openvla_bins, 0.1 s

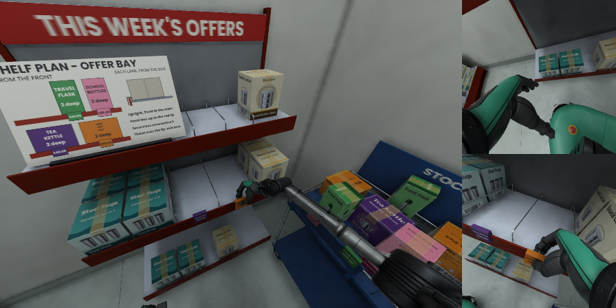R 45 207 683, -37 82 43, -40 -57 72, 9, tips 15 34 124, 24 59 125, 6 58 126, -10 42 56, -22 42 51. L -257 597 541, 31 78 55, 71 20 -68, 96, tips 15 12 123, 21 -106 124, 4 -106 125, -12 -107 122, -28 -104 102. Base. Head 0 36. Camera 1429, 0 -79 -61

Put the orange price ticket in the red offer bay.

127 127 130 128 128 128 0 128 128 128 128 128 128 128 128 128 128 128 128 128 128 128 128 128 128 128 128 128 255 128 128 128 128 128 128 128 128 128 128 128 128 128 128 128 128 128 128 128 128
